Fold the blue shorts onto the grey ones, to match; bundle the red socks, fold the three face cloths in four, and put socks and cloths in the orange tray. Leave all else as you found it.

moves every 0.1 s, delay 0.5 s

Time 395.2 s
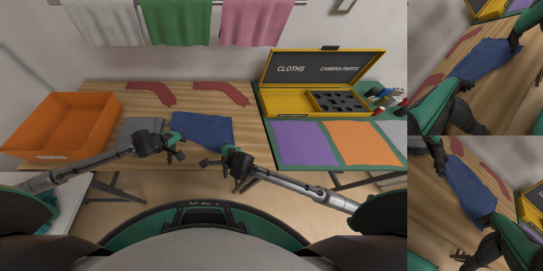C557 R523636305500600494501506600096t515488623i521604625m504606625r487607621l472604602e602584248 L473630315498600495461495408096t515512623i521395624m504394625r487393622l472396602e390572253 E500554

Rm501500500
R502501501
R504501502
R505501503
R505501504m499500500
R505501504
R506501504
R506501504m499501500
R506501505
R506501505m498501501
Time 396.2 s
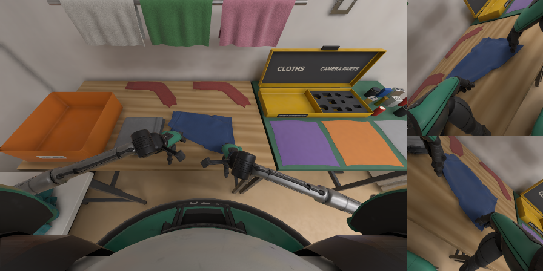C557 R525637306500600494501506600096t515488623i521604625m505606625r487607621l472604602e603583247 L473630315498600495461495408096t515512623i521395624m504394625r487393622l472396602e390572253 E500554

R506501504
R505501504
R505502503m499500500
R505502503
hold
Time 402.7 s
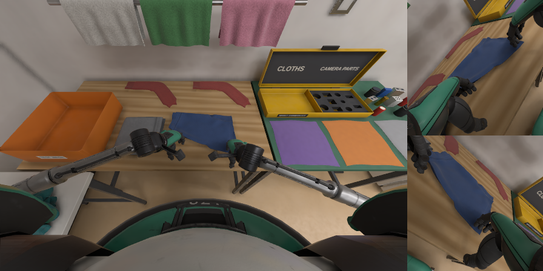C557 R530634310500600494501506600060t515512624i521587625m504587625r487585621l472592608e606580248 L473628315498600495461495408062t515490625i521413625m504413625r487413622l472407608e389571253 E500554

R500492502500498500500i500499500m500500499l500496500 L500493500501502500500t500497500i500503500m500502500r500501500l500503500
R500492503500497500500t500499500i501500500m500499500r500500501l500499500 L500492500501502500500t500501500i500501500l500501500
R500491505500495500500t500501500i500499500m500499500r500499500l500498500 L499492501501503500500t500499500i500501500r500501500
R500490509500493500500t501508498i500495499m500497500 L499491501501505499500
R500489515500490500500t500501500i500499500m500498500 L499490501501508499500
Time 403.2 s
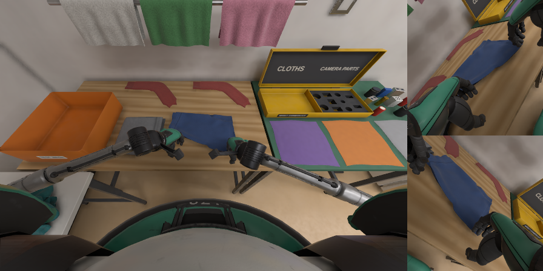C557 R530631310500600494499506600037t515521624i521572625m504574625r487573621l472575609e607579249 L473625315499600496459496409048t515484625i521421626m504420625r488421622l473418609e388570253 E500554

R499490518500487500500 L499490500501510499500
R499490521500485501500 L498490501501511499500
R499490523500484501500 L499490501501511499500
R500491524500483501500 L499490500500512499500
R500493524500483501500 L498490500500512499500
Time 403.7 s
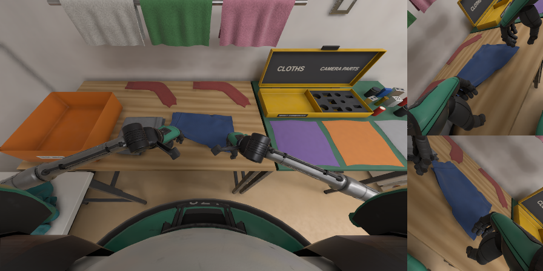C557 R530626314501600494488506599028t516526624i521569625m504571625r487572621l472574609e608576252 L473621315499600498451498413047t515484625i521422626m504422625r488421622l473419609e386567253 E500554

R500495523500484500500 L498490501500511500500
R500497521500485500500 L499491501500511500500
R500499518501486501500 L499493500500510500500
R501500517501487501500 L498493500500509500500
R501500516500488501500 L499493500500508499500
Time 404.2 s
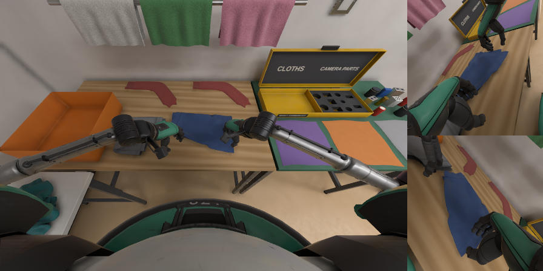C557 R530621326502600494459507591033t515523624i521571625m504571625r487572621l472574609e609572258 L472616315500600500434500425047t515484625i521422626m504422625r488421622l472419609e383561253 E500554

R501500516500488500500 L499493500500508499500
R500500516500489500500 L499493500500508500500
R500501515500489500500 L499494500500507500500
R501502513500489500500 L499494500500507500500
R501502512500490500500e495496511 L499495500500506500500
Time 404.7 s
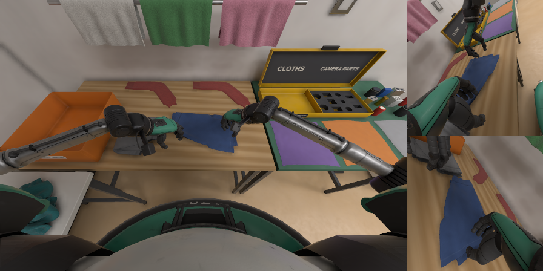C557 R530621336503600494437506578033t515523624i521571625m504571625r487572621l472574609e607570264 L471612315500600500422500438047t515484625i521422626m504422625r488421622l473419609e381557254 E500554

R501502512500491500500 L499495500500506500500
R501502512500491500500 L499496500500506500500
R500502510500492500500 L499496500500505500500
R500502509500492500500 L499497500499505500500
R501502509500493500500 L500497500500504500500
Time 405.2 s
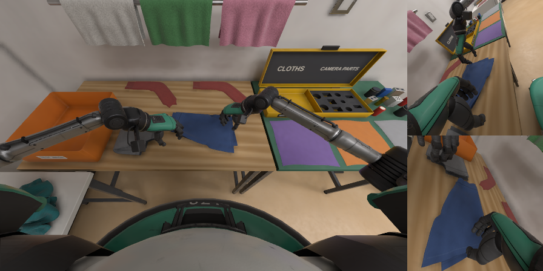C557 R530622344505600495423507563033t515523624i521571625m504571625r487572621l472574609e604568270 L471609315500600500414500449047t515484625i521422626m504422625r488421622l473419609e381555255 E500554

R501502507500494500500 L500497500500504500500
R500502504
hold
hold
hold
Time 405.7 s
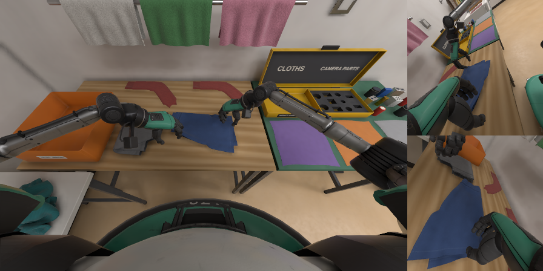C557 R531623349506600496414507551033t515523624i521571625m504571625r487572621l472574609e600568275 L470607315500600500409500458047t515484625i521422626m504422625r488421622l472419609e381554256 E500554

B501500502
B503502511
B507505526
B511507542
R498500501 B514510555
B517512565
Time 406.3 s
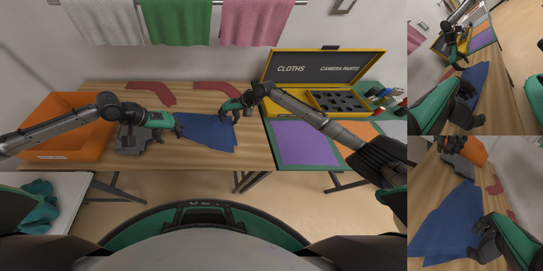C557 R531623351506600496413507548033t515523624i521571625m504571625r487572621l472574609e599568276 L470606315500600500409500459047t515484625i521422626m504422625r488421622l473419609e381554256 E500554

B518513570
B518512571
B517512567
B515510559
B512508546
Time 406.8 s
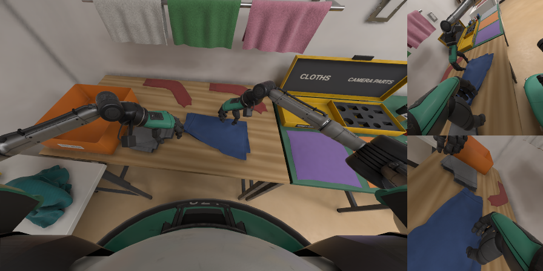C557 R531623350506600496413507548033t515523624i521571625m504571625r487572621l472574609e599568276 L470606315500600500409500459047t515484625i521422626m504422625r488421622l473419609e381554256 E500554

B509505531
B504503515
hold
hold
hold
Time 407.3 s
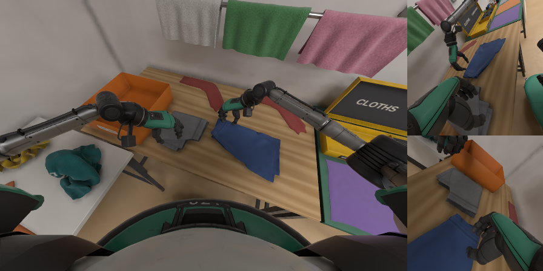C557 R531623350506600496413508548033t515523624i521571625m504571625r487572621l472574609e600568275 L470606315500600500409500459047t515484625i521422626m504422625r488421622l472419609e381554255 E500554

hold
hold
E493500
E471500
E442500
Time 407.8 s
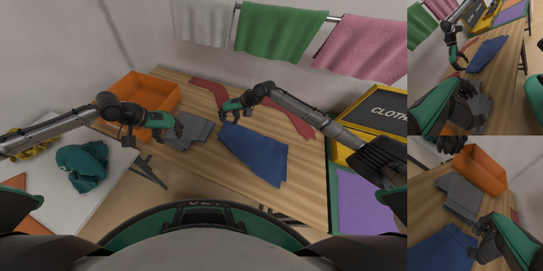C557 R531623351506600496413507548033t515523624i521571625m504571625r487572621l472574609e599568276 L470606315500600500409500459047t515484625i521422626m504422625r488421622l473419609e381554256 E500554

E421500
E421500
E444500
hold
hold
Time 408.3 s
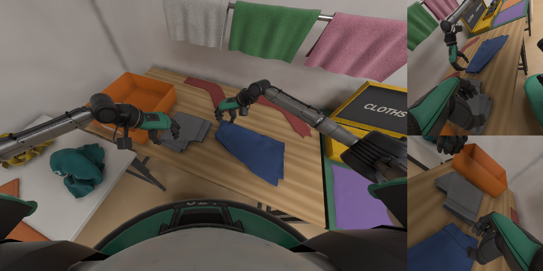C557 R519623353506600496409507540033t515523624i521571625m504571625r487572621l472574609e595568285 L462606312500600500413500451047t515484625i521422626m504422625r488421622l473419609e379554244 E495554

hold
hold
hold
hold
R498504497
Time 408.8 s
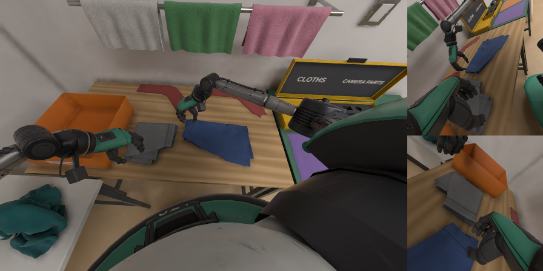C557 R484623353507600498401507513033t515523624i521571625m504571625r487572621l472574609e576568309 L441606298500600500430500429047t515484625i521422626m504422625r488421622l473419609e380554210 E478554

R496508494
R496512493501501500500
R496514493
R497516495
R499516498
R500515499
R500513499
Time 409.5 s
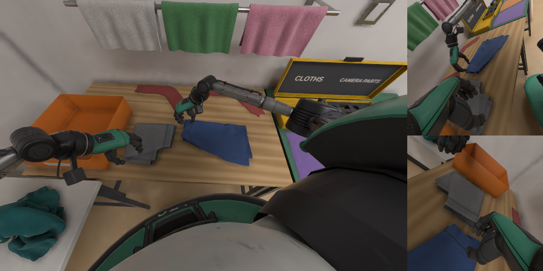C557 R483626351507600499401507513033t515523624i521571625m504571625r487572621l472574609e575570308 L441606298500600500430500428047t515484625i521422626m504422625r488421622l473419609e380554210 E478554

R500507500
R500502500
hold
hold
hold
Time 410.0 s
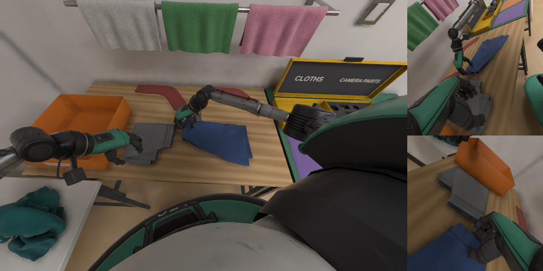C557 R482635350507600499401507513033t515523624i521571625m504571625r487572621l472574609e574572307 L441606298500600500430500428047t515484625i521422626m504422625r488421622l473419609e380554209 E478554

hold
hold
R499500500
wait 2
R500499500
hold
R500501500
R500503500500501500500
R501505500
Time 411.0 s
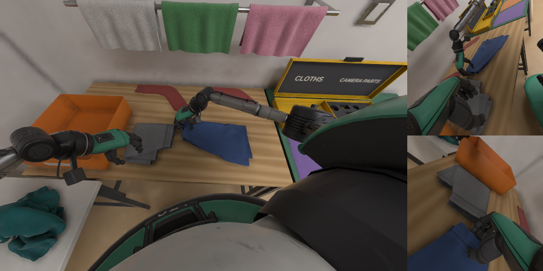C557 R481635350507600499401507513033t515522624i521571625m504571625r487572621l472574609e573573307 L441606298500600500430500428047t515484625i521422626m504422625r488421622l473419609e380554210 E478554

R501505500
R501506499
R500506499
R500500500
hold
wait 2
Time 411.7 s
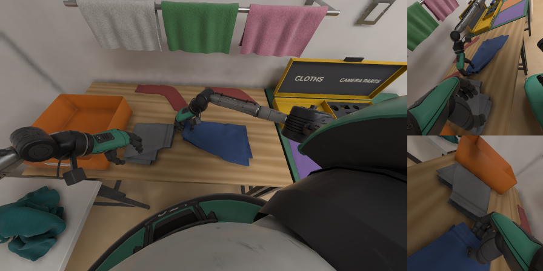C557 R482637350507600499401507514033t515523624i521571625m504571625r487572621l472574609e573573306 L441606298500600500430500428047t515484625i521422626m504422625r488421622l473419609e380554210 E478554

hold
Rt500501500
hold
hold
R500501499
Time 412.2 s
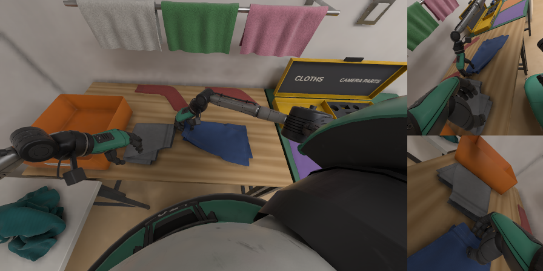C557 R482637350507600499401507514033t515523624i521571625m504571625r487572621l472574609e573573306 L441606298500600500430500428047t515484625i521422626m504422625r488421622l473419609e380554210 E478554

R500502499
hold
R500502500t501500500
R500503500
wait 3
Rt501503500i500498500m500497500r500497500l500497500
Rt500505500i500496500m500496500r500495500l500495500
Rm500495500l500495500
Rt500505500i500496500m500495500r500495500l500495500
Rt500506500i500496500m500495500r500495500l500495500
R500502500i500496500m500495500r500495500l500495500
Rt500501499i500496500m500495500r500495500l500495500
Ri500496500m500495500r500495500l500495500
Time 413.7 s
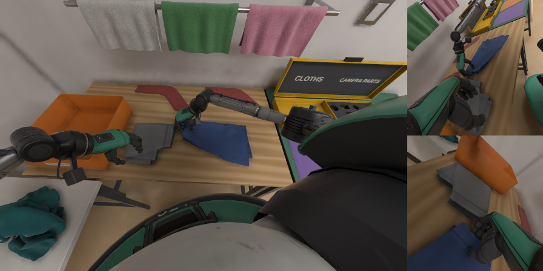C557 R481637350507600499401507514029t515523625i521567625m504567625r487568621l472570609e573573307 L441606298500600500430500428047t515484625i521422626m504422625r488421622l473419609e380554210 E478554

Ri500496500m500495500r500495500l500495500
Ri500496500m500495500r500495500l500495500
Ri500495500m500494500r500495500l501495500
Ri500495500m500494499r500495500l501494500
Ri500495500m500494499r500495500l500494500
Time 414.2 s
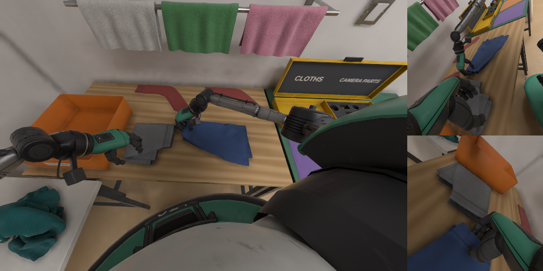C557 R482637350508600499401508514022t515524624i521562625m504560625r487560622l472562609e573573307 L441606298500600500430500428047t515484625i521422626m504422625r488421622l473419609e380554210 E478554

R500503500i500495500m500494500r500495500l500495500
Ri500494500m500495500r500495500l500495500
Ri500494499m500495499r500495500
Ri500493498m500496499
Rt501509499i499496498
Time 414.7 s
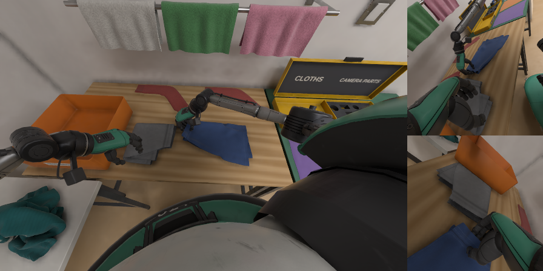C557 R482637350507600499401507514016t515523624i521556626m504553625r487553622l472554609e573573306 L441606298500600500430500428047t515484625i521422626m504422625r488421622l473419609e380554210 E478554

Rt501516497i499494497m500496498
Rt502523495i498491496m501495497
R502503499t502522495i499491497m501494497
R503503499
R503503500500500499500i500490496
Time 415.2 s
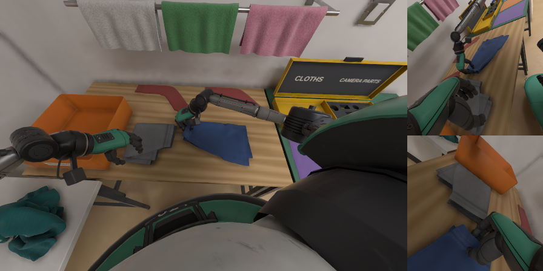C557 R481637350507600499401507514012t514522624i522550625m504548626r487547622l472549609e572574307 L441606298500600500430500428047t515484625i521422626m504422625r488421622l473419609e380554210 E478554

R504503500499500498500t502518495i499489496
R504503499499500497500
R504503499
R504503500500500498500t503519495
R504503500500500498500
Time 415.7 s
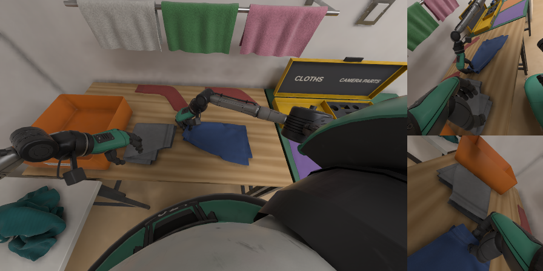C557 R482637350507600499401508514004t514529624i521548625m504548626r487547622l472549609e573573307 L441606298500600500430500428047t515484625i521422626m504422625r488421622l473419609e380554210 E478554

R504502500500500498500
R505502500499500498500
R505502500499500498500
R504502500500500498500
R503502499500500498500
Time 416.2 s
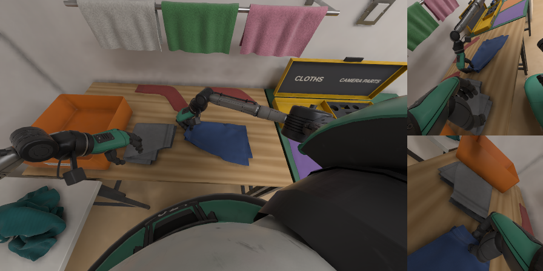C557 R483637350511599499402511514002t513530624i520547624m504547625r487547622l472549609e573573307 L441606298500600500430500428047t515484625i521422626m504422625r488421622l473419609e380554210 E478554

R503502500
R502502500
hold
hold
hold
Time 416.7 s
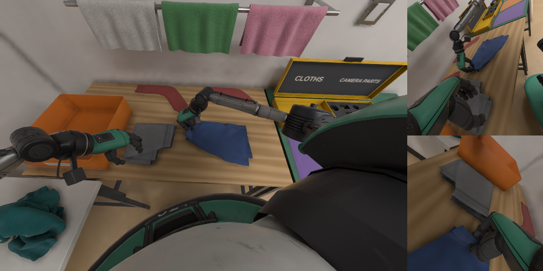C557 R485637349515599498402515514002t513530624i520547624m504548625r487547622l472549609e573572307 L441606298500600500430500428047t515484625i521422626m504422625r488421622l473419609e380554210 E478554

R501503500
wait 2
R501496500
R502492499
R503488500500500501500
R504485499
R503483499500499501500
R504483499500499502500
R506482499500500502500
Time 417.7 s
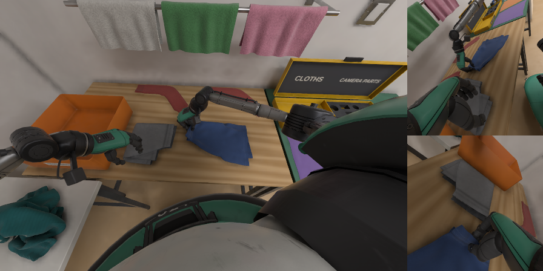C557 R485635349515599498402515514002t514530624i520547624m504548626r487547622l472549609e574572307 L441606298500600500430500428047t515484625i521422626m504422625r488421622l473419609e380554209 E478554

R508481498500500502500m500494497
R510480499500500502500
R513480498500500503500
R515480498500500503500
R517481498500500503500
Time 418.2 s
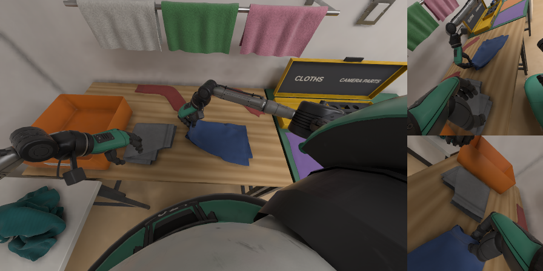C557 R487627348512599498402512514002t514530624i520546624m504548626r487547622l472549609e578569307 L441606298500600500430500428047t515484625i521422626m504422625r488421622l473419609e380554210 E478554

R518481498500500503500
R520482498500500503500
R522483498500500503500
R524485497500500503500
R525487497500500504500
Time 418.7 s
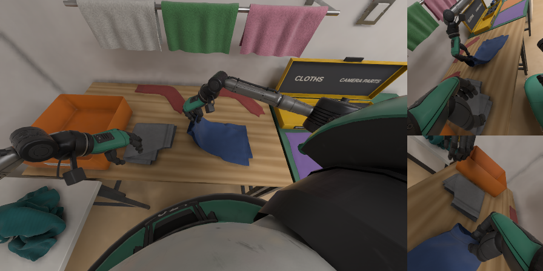C557 R494617348507600499401507514001t514530624i520547624m504547626r487547622l472549609e587565305 L441606298500600500430500428047t515484625i521422626m504422625r488421622l473419609e380554210 E478554

R525488498500500504500
R526490498500500503500
R526491498500500503500
R525493497500500503500
R524496497500500503500
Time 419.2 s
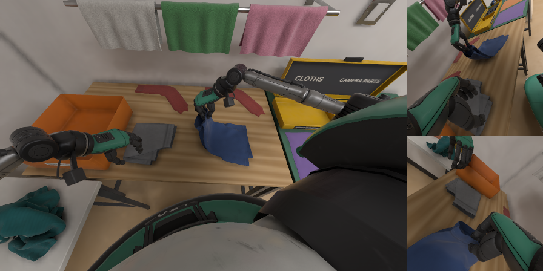C557 R506608346501600500401501514001t514530624i520547624m504547626r487547622l472549609e600557300 L441606298500600500430500428047t515484625i521422626m504422625r488421622l473419609e380554209 E478554

R523498498500500503500
R523499498500500503500
R521499498500500503500
R519500498500500503500
R517500499500500503500
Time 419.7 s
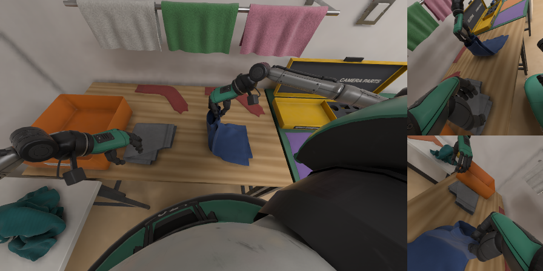C557 R519604345495600501401495514001t514531624i520547624m504547626r487547622l472549609e610546292 L441606298500600500430500428047t515484625i521422626m504422625r488421622l473419609e380554209 E478554

R515500499
R509500499500501501500
hold
hold
R500499500
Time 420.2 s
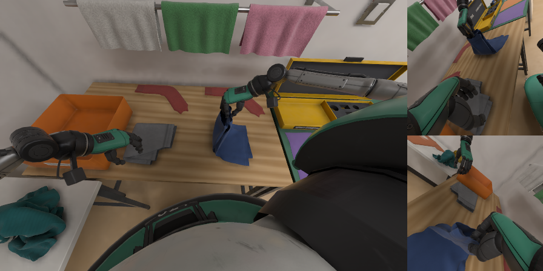C557 R529604344489599501402489513001t514531624i520547624m504548626r487547622l472549609e616536287 L441606298500600500430500428047t515484625i521422626m504422625r488421622l473419609e380554210 E478554

hold
hold
hold
hold
R500500500
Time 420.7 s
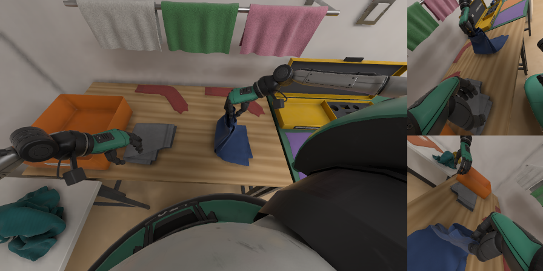C557 R532604344488599502402488514001t514531624i520547624m504548626r487547622l472549609e617533286 L441606298500600500430500428047t515484625i521422626m504422625r488421622l473419609e380554209 E478554

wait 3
Re500505499
hold
Re501508497
Re501511496
Re501517494
Re499525493
Re498531491
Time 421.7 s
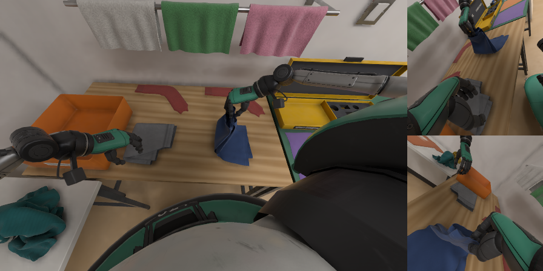C557 R531604344488599502402488514001t514531624i520547624m504548626r487547622l472549609e617534285 L441606298500600500430500428047t515484625i521422626m504422625r488421622l473419609e380554210 E478554

Re495537489
Re492540488
Re491534490
hold
hold
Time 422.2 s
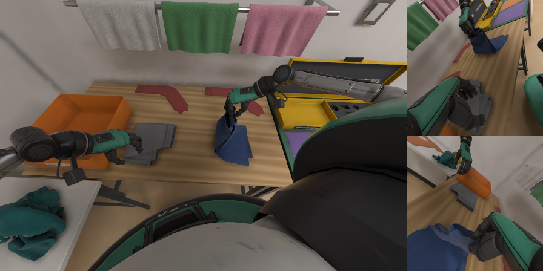C557 R532604344488599501402488514001t514531624i520547624m504548626r487547622l472549609e617545282 L441606298500600500430500428047t515484625i521422626m504422625r488421622l473419609e380554209 E478554

hold
hold
hold
R505500499500499501500
R510500499
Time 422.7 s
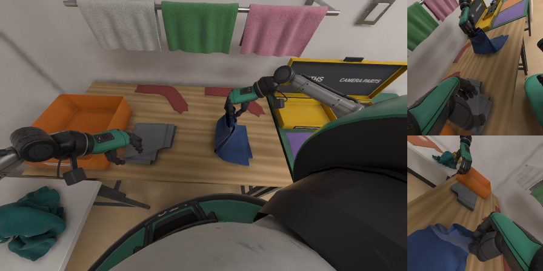C557 R532604344488599502402488514001t514531624i520547624m504548626r487547622l472549609e614558278 L441606298500600500430500428047t515484625i521422626m504422625r488421622l473419609e380554210 E478554

R513501498501500502500
R514502498501500503500
R516503498500500503500
R518504499500500503500
R518506498500500503500
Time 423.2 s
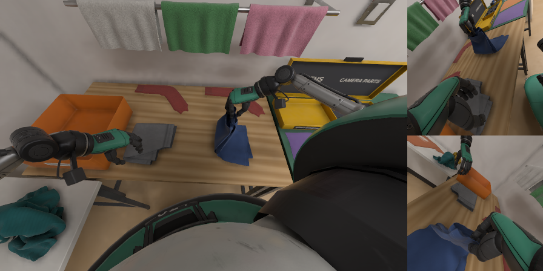C557 R534604343487599501402487513001t514531624i520547624m504548626r487547622l472549609e615558276 L441606298500600500430500428047t515484625i521422626m504422625r488421622l473419609e380554209 E478554

R519507498500500503500
R520508498501500503500
R520510498501500503500
R519511497500500503500t503518494
R518512498500500503500
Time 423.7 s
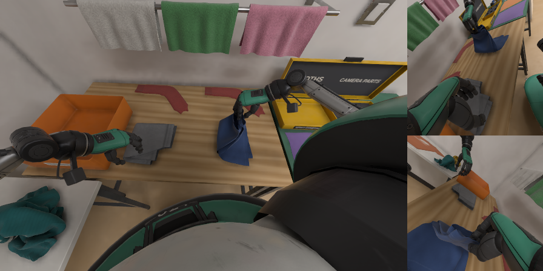C557 R542606343482598503403481514001t514531624i520547624m503548626r487547622l472549609e615562268 L441606298500600500430500428047t515484625i521422626m504422625r488421622l473419609e380554209 E478554

R517513498500499504500
R516514498500499504500
R515514498501500504500
R514514498501500503500
R512515498500500503500
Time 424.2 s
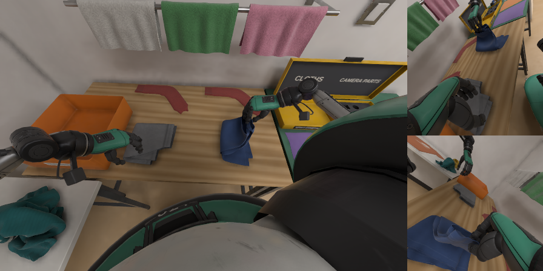C557 R552611341476597504404475513001t514531624i520547624m503548626r487547622l472549609e614567261 L441606298500600500430500428047t515484625i521422626m504422625r488421622l473419609e380554210 E478554

R510515499500500503500
R508514499500500503500
R507514499500500503500
R506513499500500503500
R505512499501500503500
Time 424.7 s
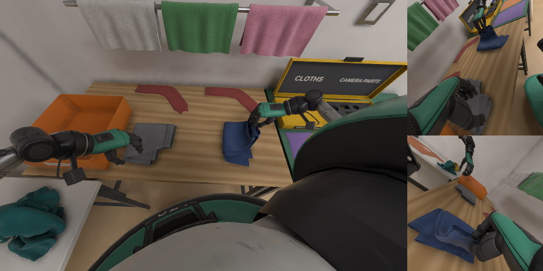C557 R560619340469595504406468512001t514531624i520547624m503548626r487547622l472549609e612571258 L441606298500600500430500428047t515484625i521422626m504422625r488421622l473419609e380554210 E478554

R504511499
R502509499500500502500
R501505499
hold
hold
